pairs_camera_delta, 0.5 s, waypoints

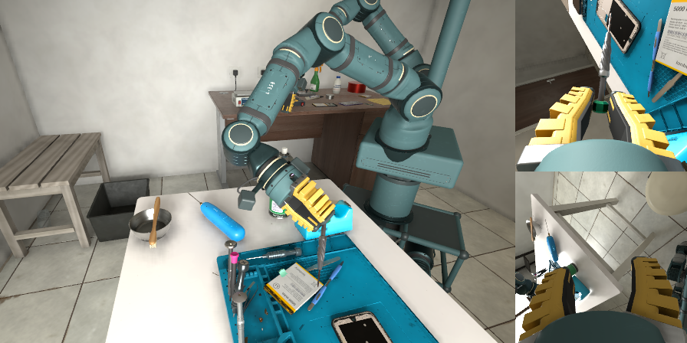R 87 -238 967, -36 93 -9, 40 24 88, 61. L 106 79 465, 70 67 -24, -22 53 82, 15. Camera 415, 3 -89 -46

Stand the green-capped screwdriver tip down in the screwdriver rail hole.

R: position x=+0 y=+0 z=+0 grip=-1 | L: position x=-56 y=-9 z=-10 rotation rx=+13.4 ry=+30.2 rz=-5.9 grip=-7
